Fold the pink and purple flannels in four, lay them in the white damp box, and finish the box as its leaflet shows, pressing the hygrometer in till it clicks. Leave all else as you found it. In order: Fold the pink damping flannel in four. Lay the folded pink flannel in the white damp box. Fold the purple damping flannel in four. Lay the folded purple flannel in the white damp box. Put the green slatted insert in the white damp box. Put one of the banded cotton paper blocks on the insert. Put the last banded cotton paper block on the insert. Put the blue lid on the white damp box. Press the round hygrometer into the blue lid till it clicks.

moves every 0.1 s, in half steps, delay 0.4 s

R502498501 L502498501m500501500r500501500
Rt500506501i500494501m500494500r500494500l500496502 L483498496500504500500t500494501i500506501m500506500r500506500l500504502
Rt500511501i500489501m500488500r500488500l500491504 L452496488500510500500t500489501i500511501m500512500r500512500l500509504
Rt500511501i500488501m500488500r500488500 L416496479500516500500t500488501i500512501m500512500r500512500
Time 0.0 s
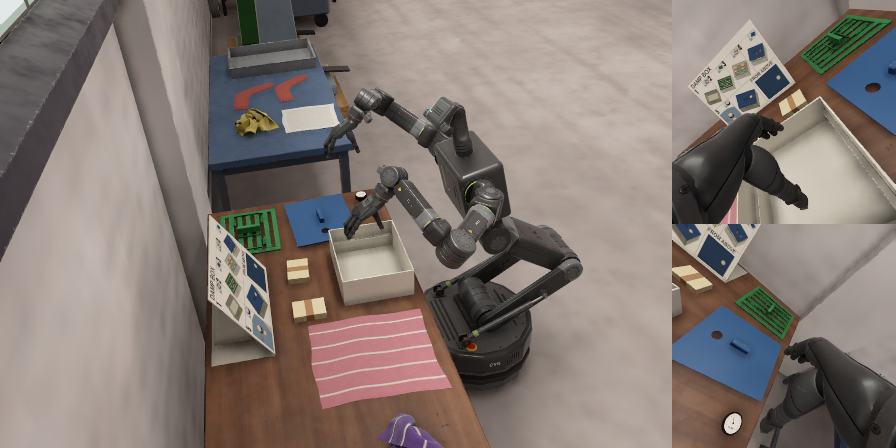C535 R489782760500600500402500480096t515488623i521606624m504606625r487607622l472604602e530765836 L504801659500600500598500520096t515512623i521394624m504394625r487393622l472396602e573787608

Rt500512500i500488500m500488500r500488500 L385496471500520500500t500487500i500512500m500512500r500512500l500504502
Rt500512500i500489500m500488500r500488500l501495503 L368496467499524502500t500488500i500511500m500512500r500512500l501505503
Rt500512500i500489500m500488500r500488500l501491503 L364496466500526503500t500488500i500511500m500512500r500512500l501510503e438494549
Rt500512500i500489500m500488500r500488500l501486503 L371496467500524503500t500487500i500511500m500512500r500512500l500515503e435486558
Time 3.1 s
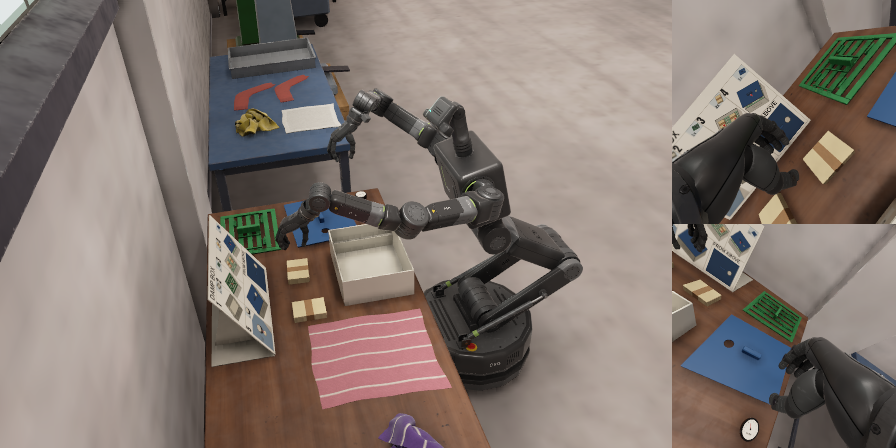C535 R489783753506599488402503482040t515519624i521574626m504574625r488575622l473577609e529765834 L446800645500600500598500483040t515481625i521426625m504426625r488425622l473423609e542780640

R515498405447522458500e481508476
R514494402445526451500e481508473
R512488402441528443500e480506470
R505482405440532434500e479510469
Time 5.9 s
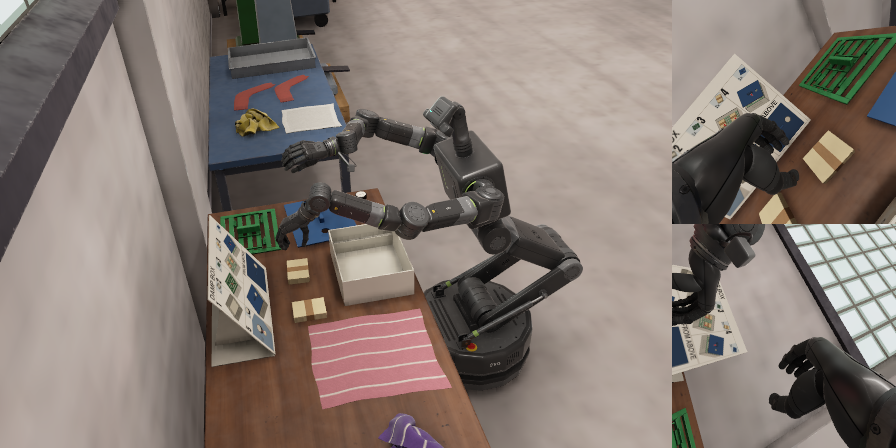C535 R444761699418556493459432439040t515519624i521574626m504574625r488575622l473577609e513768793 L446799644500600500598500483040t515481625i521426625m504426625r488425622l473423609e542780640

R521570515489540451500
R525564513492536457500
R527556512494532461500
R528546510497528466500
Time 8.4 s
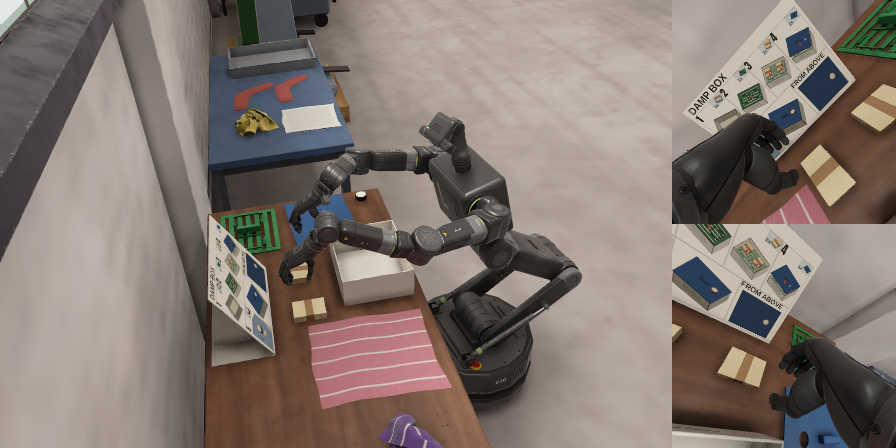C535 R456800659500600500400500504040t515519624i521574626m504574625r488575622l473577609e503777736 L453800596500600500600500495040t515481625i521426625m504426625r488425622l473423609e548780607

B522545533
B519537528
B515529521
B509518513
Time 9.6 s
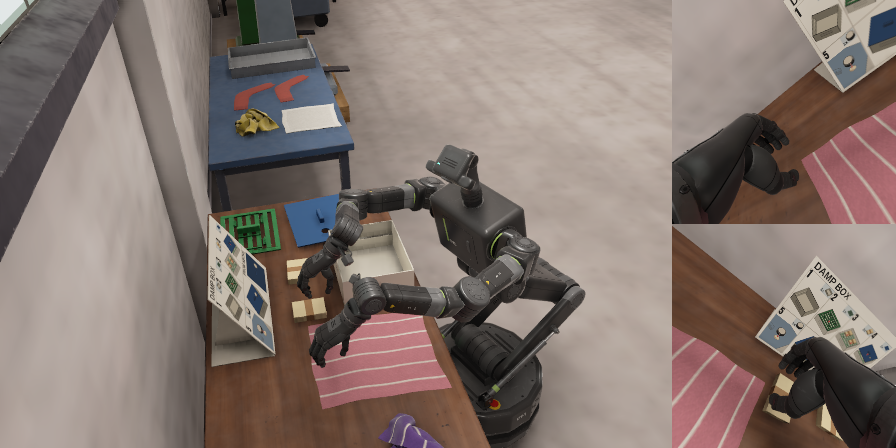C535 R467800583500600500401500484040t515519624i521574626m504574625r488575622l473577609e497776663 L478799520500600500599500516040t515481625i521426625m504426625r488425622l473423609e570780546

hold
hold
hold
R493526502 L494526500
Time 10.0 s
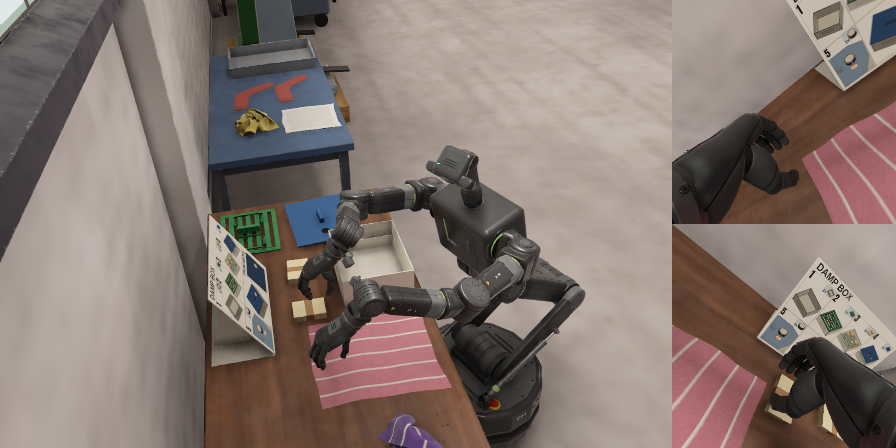C535 R467800582500600500401500484040t515519624i521574626m504574625r488575622l473577609e497777662 L478800519500600500599500516040t515481625i521426625m504426625r488425622l473423609e570780546

R485556503 L486556498
R475588502 L475590495
R472600500 L471600494
R473604501 L475606492
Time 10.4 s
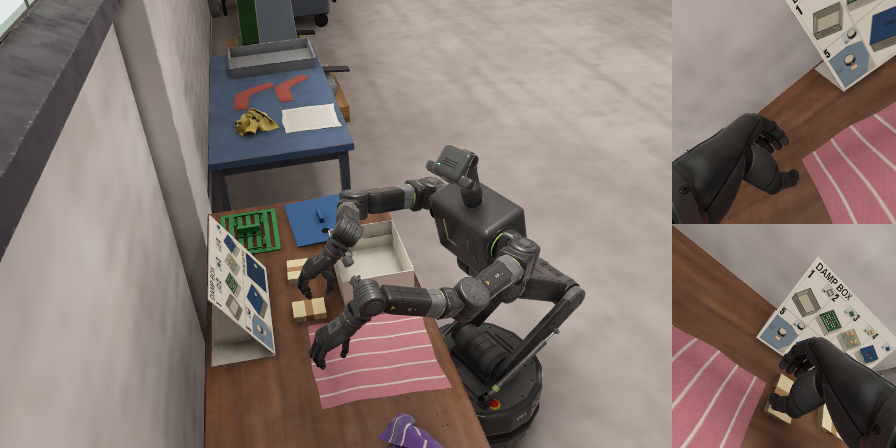C535 R467800582500600500401500484040t515519624i521574626m504574625r488575622l473577609e497777662 L478800519500600500599500516040t515481625i521426625m504426625r488425622l473423609e570780546

R479598500e493550505 L480598493
R489582501e495540503 L488582498
R496562502e499532502 L496562502
R499542504 L502544504
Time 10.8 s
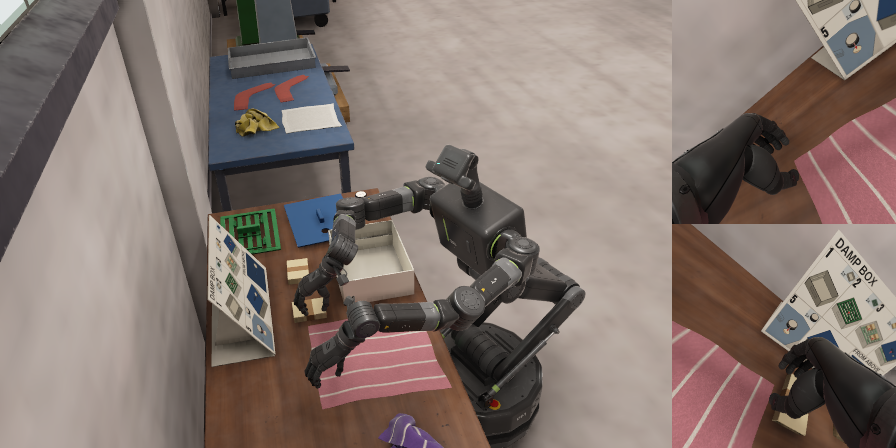C535 R462819582501600500401501484040t515519624i521574626m504574625r488575622l473577609e494786664 L473819518500600500599500516040t515481625i521426625m504426625r488425622l473423609e567788547

R500524503 L503524503
R502512504500502500500 L505512504
hold
R500500503
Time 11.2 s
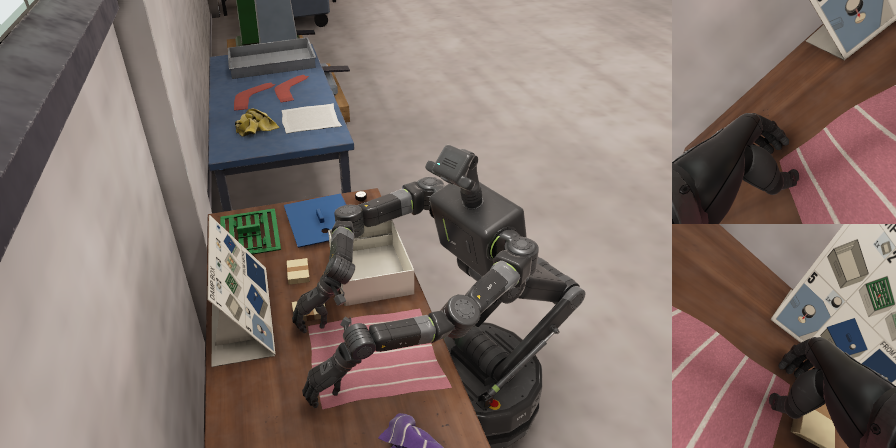C535 R460835581500600500401500483040t515519624i521574626m504574625r488575622l473577609e493795665 L470835516500600500599500516040t515481625i521426625m504426625r488425622l473423609e565797548

hold
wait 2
Rt500503500i500497500m500497500r500497500l500498500 Lt500497500i500503500m500502500r500503500l500502500
Rt500505500i500495500m500495500r500495500l500495500 Lt500495500i500505500m500504500r500505500l500504500
Ri500495500m500495500r500495500 Lt500495500i500505500m500504500r500505500l500504500
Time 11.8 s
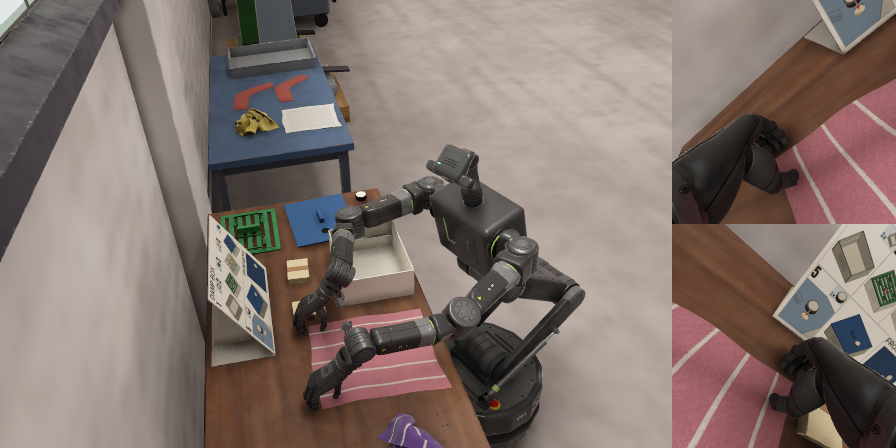C535 R460837582500600500401500484040t515519624i521574625m504574625r488575622l473577609e493797665 L470837517500600500599500516040t515481625i521426625m504426625r488425622l473423609e566799548

Rt500505500i500495500m500495500r500495500l500495500 Lt500495500i500505500m500504500r500505500l500505500
Rt500505500i500495500m500495500r500495500l500495500 Lt500495500i500505500m500504500r500505500l500505500
Rt500505500i500495500m500495500r500495500l500495500 Lt500495500i500505500m500504500r500505500l500505500
Rt500505500i500494500m500495500r500495500l500495500 Lt500495500i500505500m500504500r500505500l500505500
Rt500506500i500494500m500495500r500495500l500495500 Lt500495500i500505500m500504500r500505500l500505500
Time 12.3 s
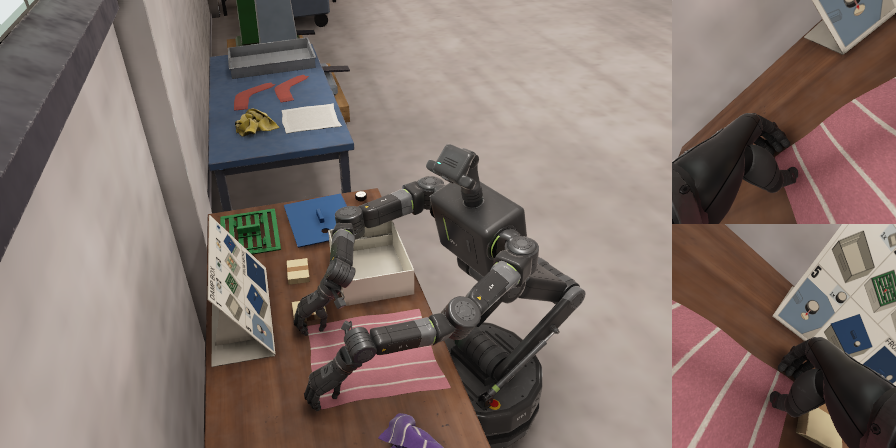C535 R460837582500600500401500484031t515523625i521569626m504569625r488569622l473572609e493797665 L470837517500600500599500516031t515476625i521431625m504430625r488431622l472428609e566799548

Rt500506500i500494500m500495500r500495500l500495500 Lt500495500i500506500m500504501r500505500l500505500
Rt500506500i500494500m500495500r500494500l500495500 Lt500494500i500506500m500504501r500505500l500505500
Rt500506500i500494500m500495500r500494500l500495500 Lt500494500i500506500m500505500r500505500l500505500
Rt500507500i500494500m500495500r500494500l500495500 Lt500493499i500508499m500506499r500505500l500506500
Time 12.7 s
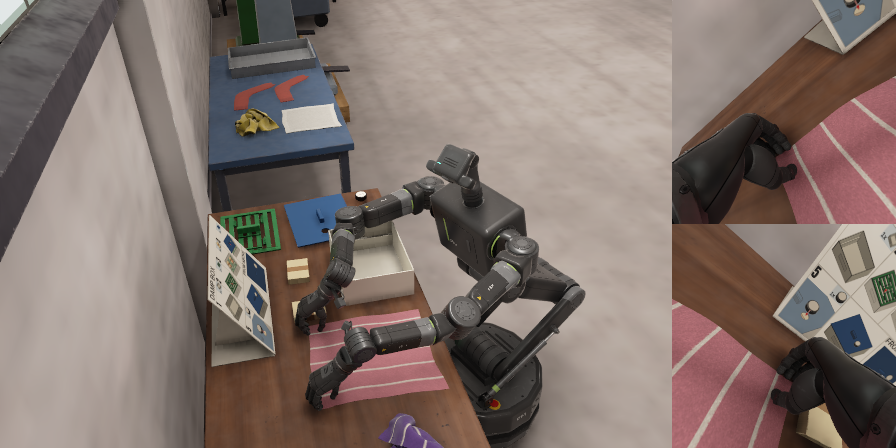C535 R460837582501600500401501484020t515527625i521562626m504563625r488563622l472566609e493797665 L470837517500600500599500516020t515471625i521437626m504435625r488437622l472434609e566799548

Rt500507500i500493500m500495500r500494500l500495500 Lt500492499i500509499m500506499r500505500l500506500
Rt500508499i500493499m500494500r500494500l500495500 Lt500491499i500510499m500505500r500505500l500506500
Rt500508499i500493498m500494500r500494500l500495500 Lt499497499i500503499m500505500r500506500l501506500
Rt500508499m500494499r500495500l500494500 Li500499499m500505500r500506500l501506500
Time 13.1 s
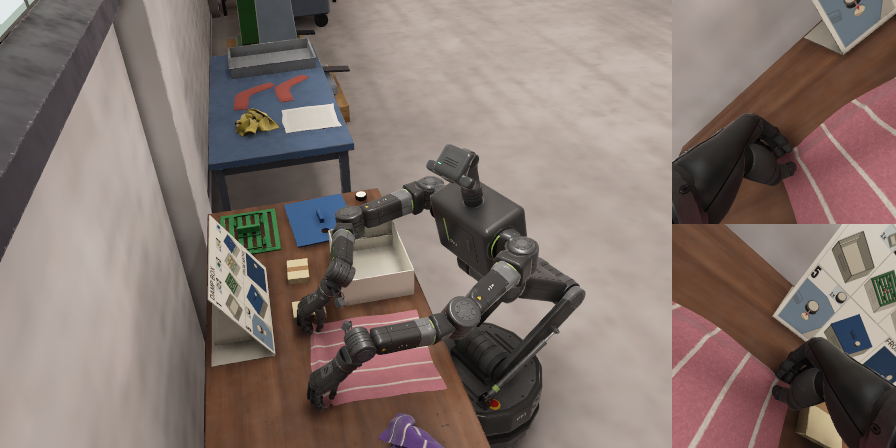C535 R460837582500600500401501484007t515533625i521555626m504556626r488556622l472559609e493797665 L470837517500600500599500516012t515468625i521441627m504441625r488443622l472441609e566799548

Rt500507498m500498499l501494500 Li500497500m500505500r500505500l500505500
Rt501516495i499491497m500496498 Li500496500m500505500
Rt502523491i498487495m501494496 Li500496500m500505500
Rt502525490i498486494m501493496 Lt501493498i500505498m500500499
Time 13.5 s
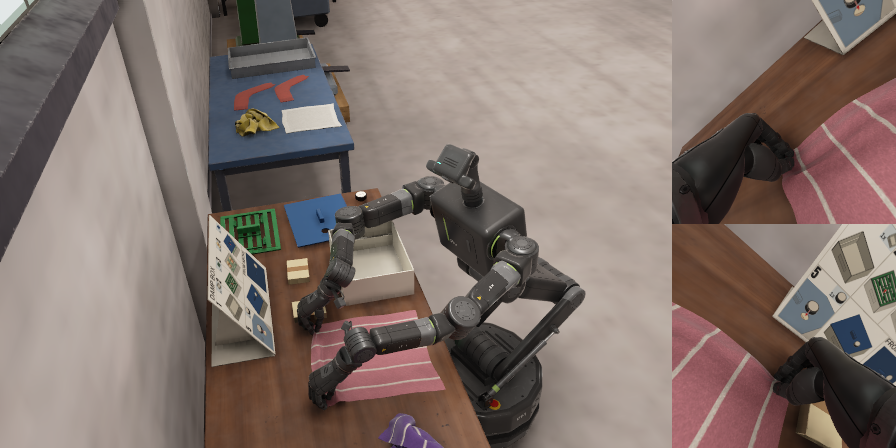C535 R460837582500600500401500484000t515537626i522551626m504551626r487549622l472553609e493797665 L470837517500600500599500516000t515463624i521450625m504447625r488450622l472448610e566799548

Ri498486494 Lt502485495i500509496m500501498
Lt503479492i499511495m500502497
Lm500503498
Lm500503499
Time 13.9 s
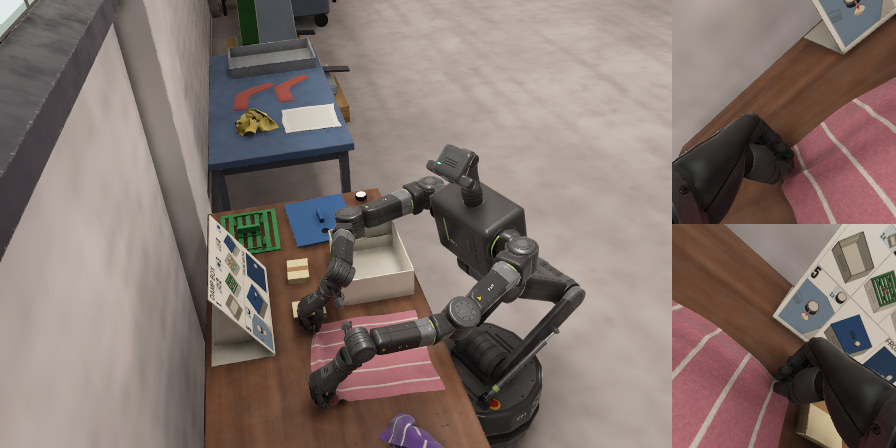C535 R460837581500600500401500484000t515537626i522551626m504551626r488547622l473549609e493797665 L470837517500600500599500516000t515464624i521451625m504453625r488453622l472451610e566799548

Lt504482493
R500500503
L502496504
R500498503
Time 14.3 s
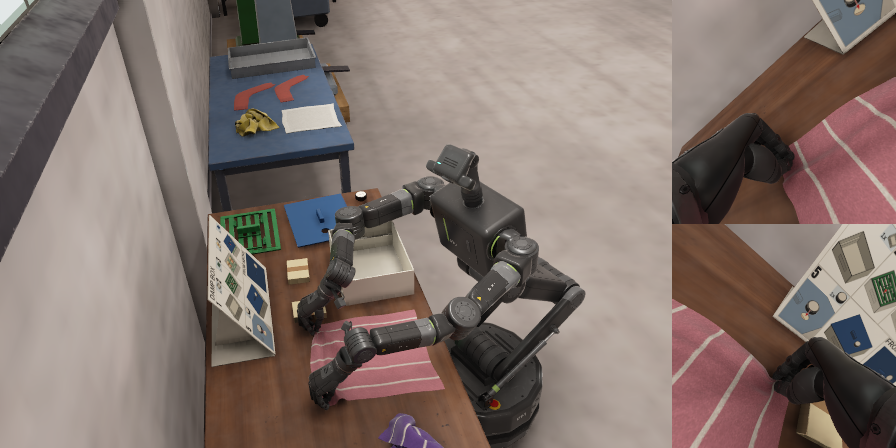C535 R460837581500600500401500484000t514539625i524550626m505551626r488547622l473549609e493797665 L470838516500600500599500516000t513460623i521453625m504452623r488453622l472451610e566799548

R502496504 L502492504
R509486505 L509484505
R517474504 L518472507
R526460503 L529460509
R531454503499498502500 L533454510t503487495i500507497m501502499r500496500l501496500
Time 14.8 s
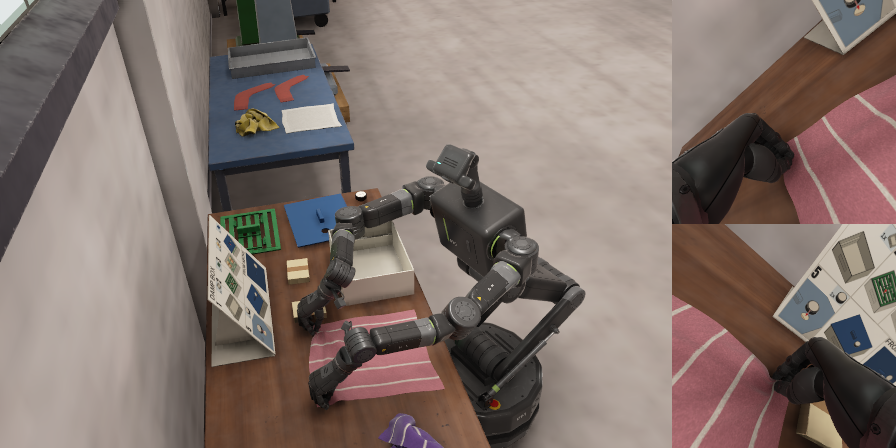C535 R460837581500600500401500484000t514539625i524550626m505551626r488547622l473549609e493797665 L470837517500600500599500516000t513459623i520452625m504452624r488453622l472451610e566799548

R530456505 L532456509t502496499i500502499m501500500
R523466507500500500500 L524466509t501500500i500499500m500499501e519486484
R512480505 L512480507
L505492504500500500500
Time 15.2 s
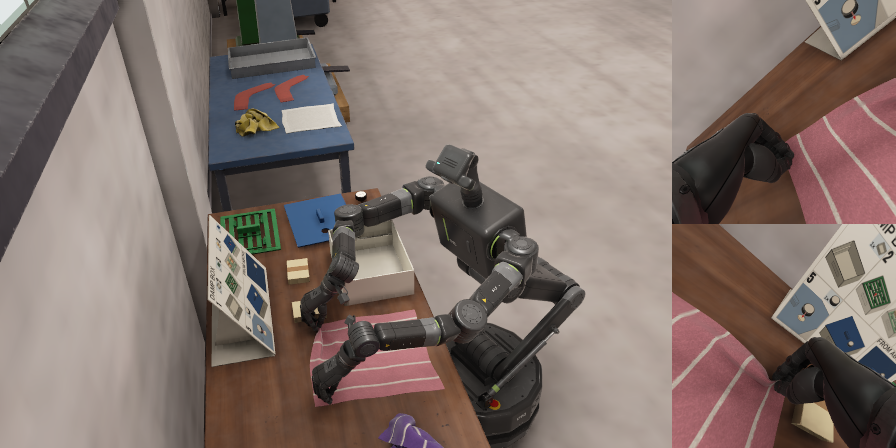C535 R463832582500600500401500484000t514539625i524550626m505551626r488547622l473549609e493795665 L474832517500600500599500516000t513459623i521452625m504452624r488453622l472451610e569799544

hold
hold
hold
Li500502499
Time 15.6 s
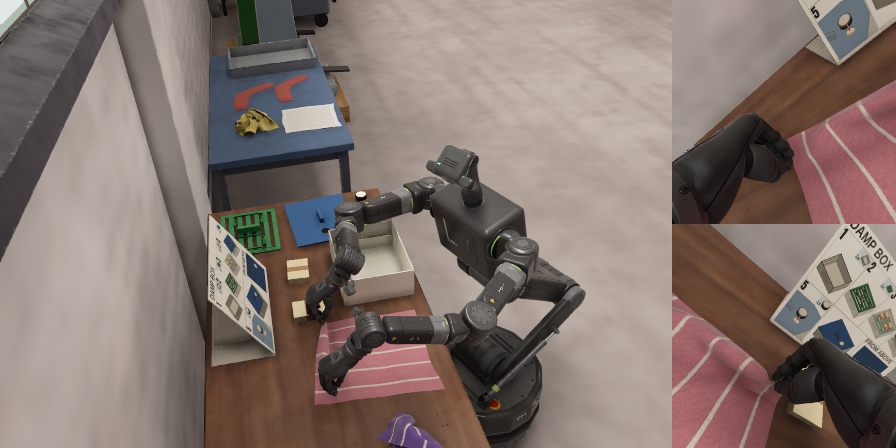C535 R467826582500600500401500484000t514539625i524550626m505551626r488547622l473549609e493792665 L477826518500600500599500516000t514460623i521450625m504451625r488449622l473447610e575796540

hold
R502498504 Lt501498500
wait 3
L486500507500504500500
L468504510500506500500t501503500i500496501m500494500r500494500l499494500
L454508514500510500500t501513501i501485502m500484502r499484500l498485501
L453514513500510500500t501520500i501478500m500482500r500479500l500483500
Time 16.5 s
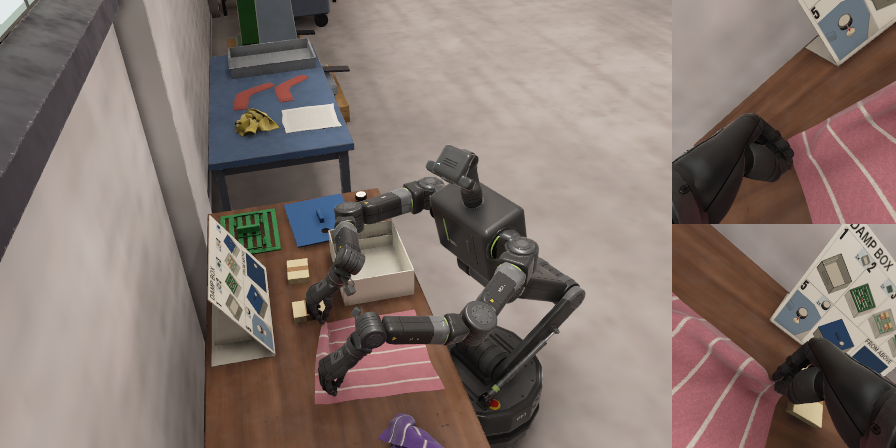C535 R467826582500600500401500484000t514539625i524550626m505551626r488547622l473549609e493792665 L477826518500600500599500516000t514460624i521450625m504451625r488449622l473447610e575797540

L466524513499508502500t500517500i500481499m500481499r500486500l500485500
L482530509497506500500m500488499r501490500l501491499
L495532503t500504500l500493499
L500528503500500500500
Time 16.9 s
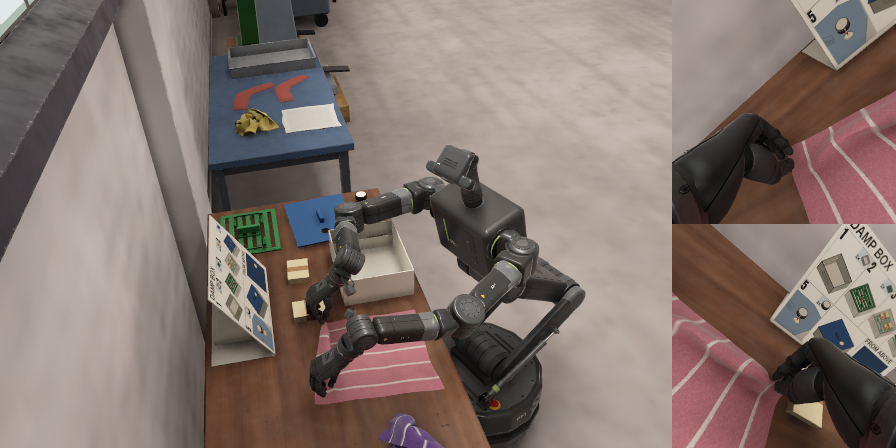C535 R467826582500600500401500484000t514539625i524550626m505551626r488547622l473549609e493792665 L469828520500600501600500510018t515471625i522437626m504437626r487435622l471434610e564794549

L505524504
L505518504
L505508504
hold
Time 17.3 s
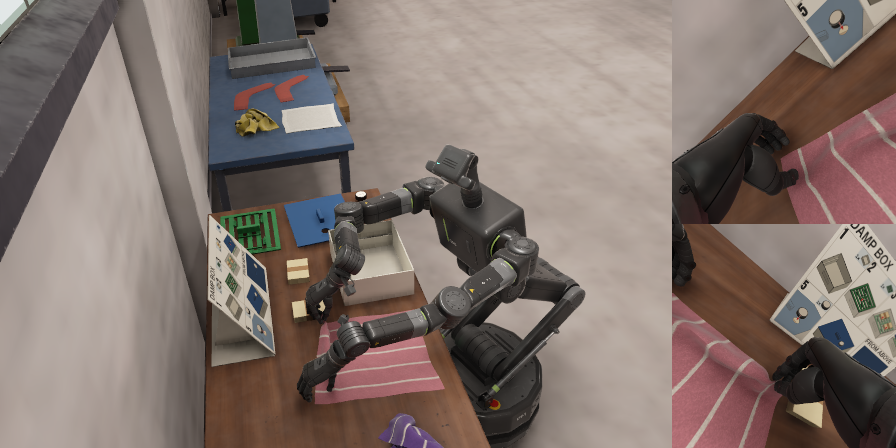C535 R467826582500600500401500484000t514539625i524550626m505551626r488547622l473549609e493792665 L466835520500600500600500507039t515481624i521426625m504426625r488425622l472424609e560795554

hold
hold
hold
L505500504500500497500
L503502505500500494500
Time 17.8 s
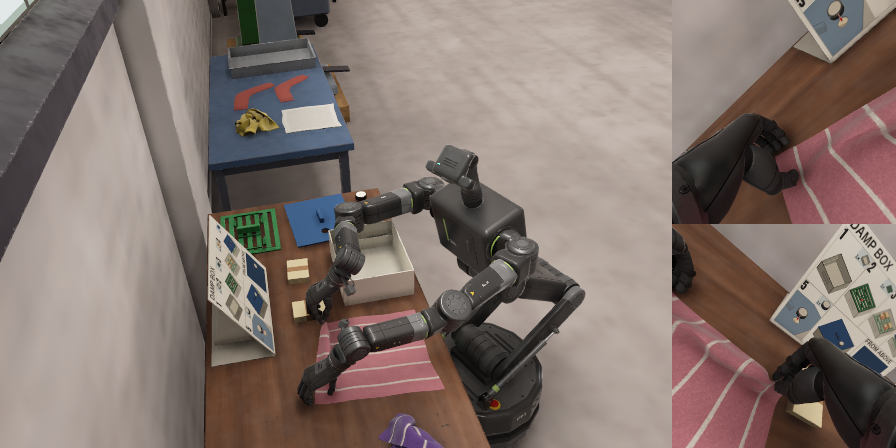C535 R467826582500600500401500484000t514539625i524550626m505551626r488547622l473549609e493792665 L466837520500600500600500508040t515481624i521426625m504426625r488425622l472423609e560797553

hold
L505502507
L506502505
Li500499501
hold
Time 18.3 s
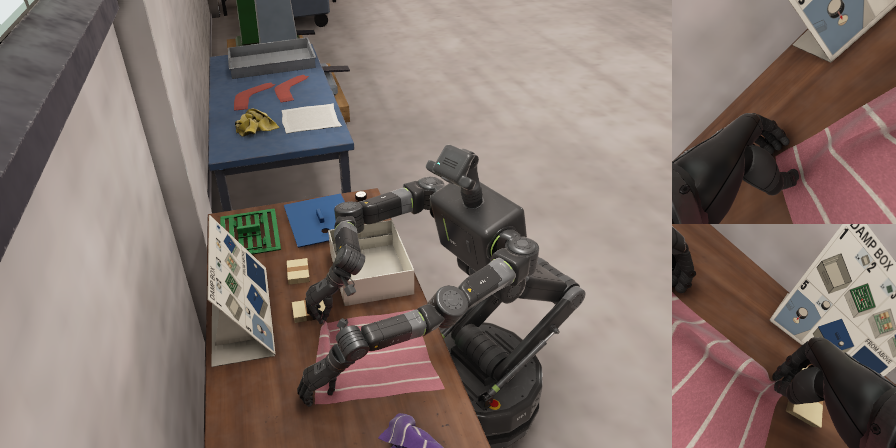C535 R467826582500600500401500484000t514539625i524550626m505551626r488547622l473549609e493792665 L466837520502600500600498508039t515481624i521427625m504426625r488425622l472423609e558795556

Lt500499500m500500501r500502500l500502500
Lt500495500i500505500m500505500r500506500l500506500
hold
Lt500496500i500506500m500506500r500506500l501506500
Lt500496500i500506500m500505500r500506500l501506500
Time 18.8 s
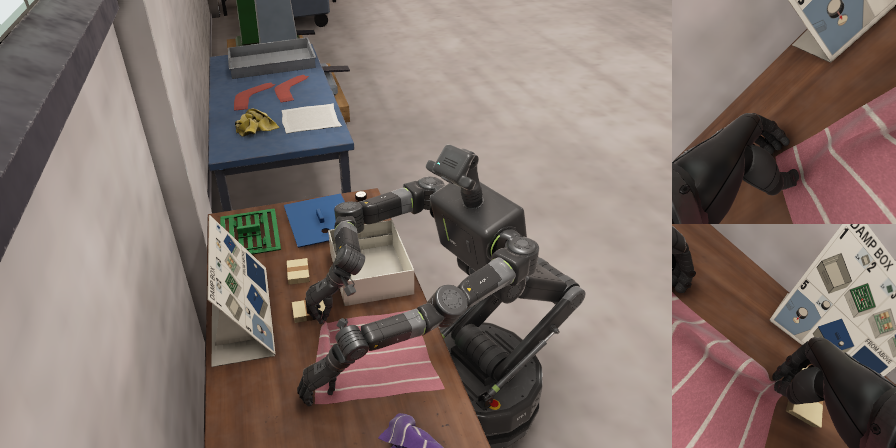C535 R467826583500600500401500484000t514539625i524550626m505551626r488547622l473549609e493792665 L466837520502600500600498508040t515481624i521427625m504425625r488425622l472423609e558795556

Li500506500m500505500r500506500
Lt500496500i500507500m500505500r500506499l500505500
Lt500496500i500507499m500505500r500506499l500504500
Lt500496500i500508499m500505500r500506500l500504500
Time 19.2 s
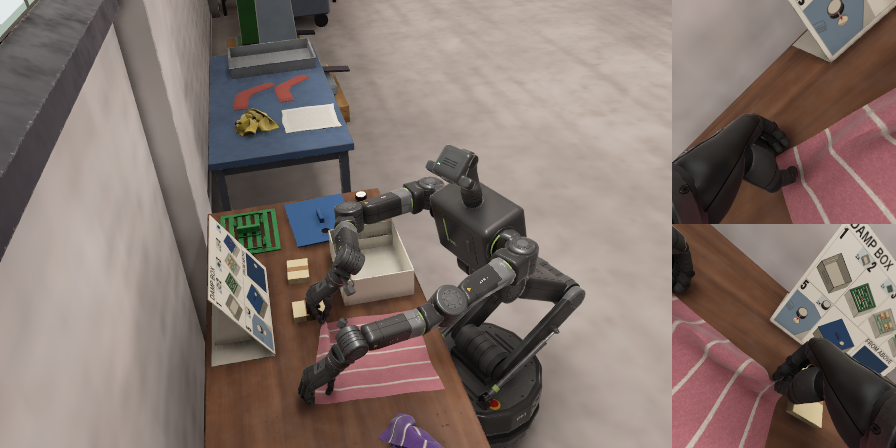C535 R467826583500600500401500484000t514539625i524550626m505551626r488547622l473549609e493792665 L466837521502600500600498508029t515475624i521430626m504432625r488433622l473431609e558795556

Lt500496500i500507499m500505500l500504500
Lt500496500m500505500r500504500l500504500
Lt500496500i500505500m500505500r500505500l500504500
Lt500495500i500505500m500505500r500505500l500504500
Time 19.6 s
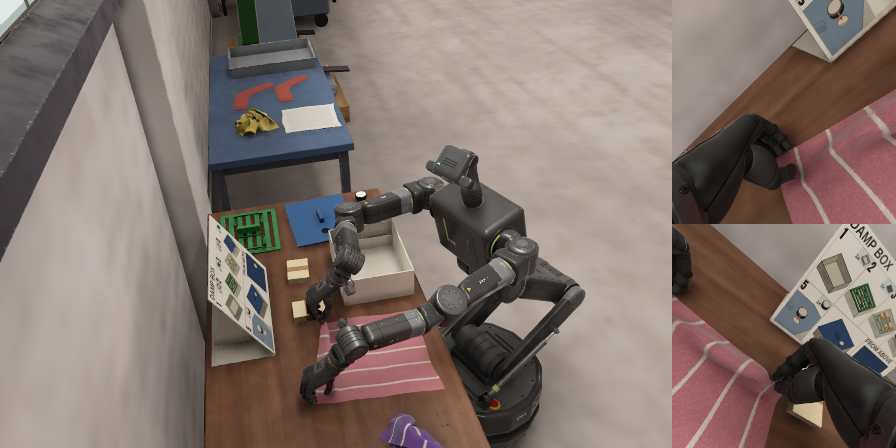C535 R467826582500600500401500484000t514539625i524550626m505551626r488547622l473549609e493792665 L466837521502600500600498508018t515471624i521437626m504438625r488441621l473437609e558795556

Lt500495500i500505500m500506500r500505500l500504500
Lt500495500i500506500m500506500r500505500l500505500
Lt500494500i500506500m500506500r500505500l500505500
Lt500493499i500507499m500506499l500505500
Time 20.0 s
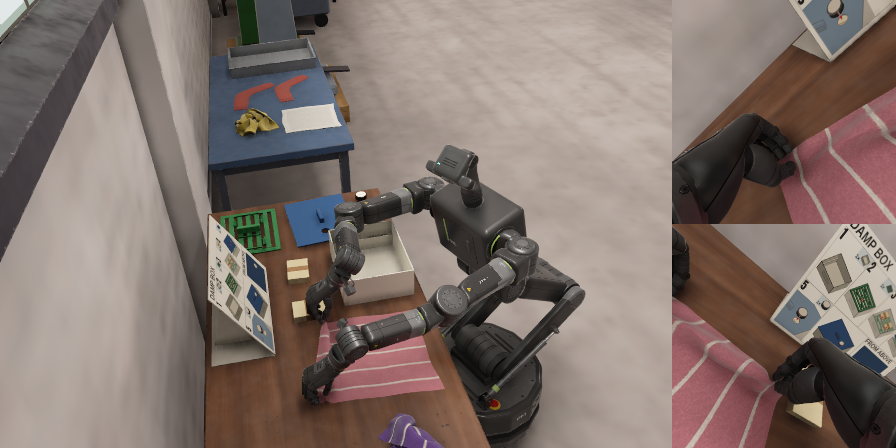C535 R467826582500600500401500484000t514539625i524550626m505551626r488547622l473549609e493792665 L466837520502600500600498508010t515467624i521442626m504443626r488445622l473441609e558795556

Lt500492499i500508498l500505500
Lt500492499
Lt499494499i499502499
Lt500487496i499506498m501506498
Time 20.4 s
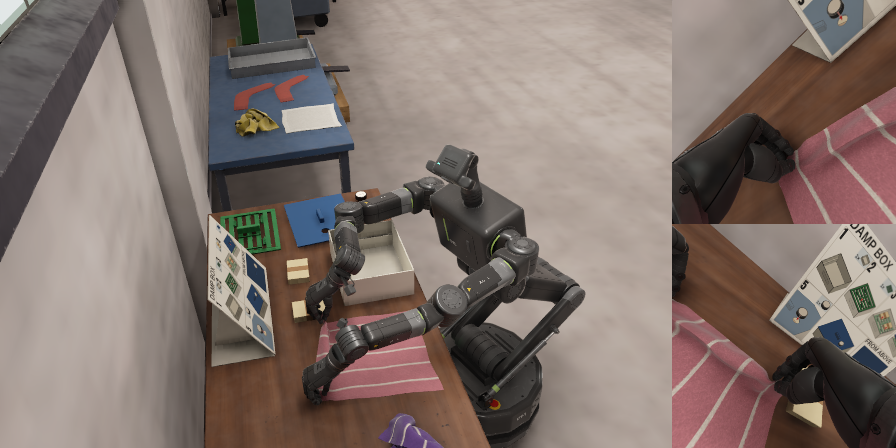C535 R467826583500600500401500484000t514539625i524550626m505551626r488547622l473549609e493792665 L466837521502600500600498508000t515463625i522448626m504450626r488452622l472448609e558795556

Lt501480492i498510496m501508496
Lt502476490i498511495m501509496
hold
hold
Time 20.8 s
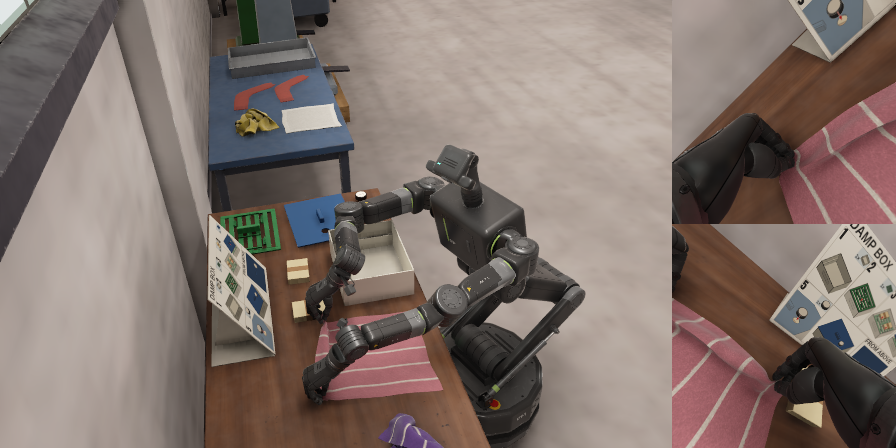C535 R467826583500600500401500484000t514539625i524550626m505551626r488547622l473549609e493792665 L466837521502600500600498508000t515461626i521452625m503450626r488453622l472451609e558795556

hold
hold
L505502504
L505500504
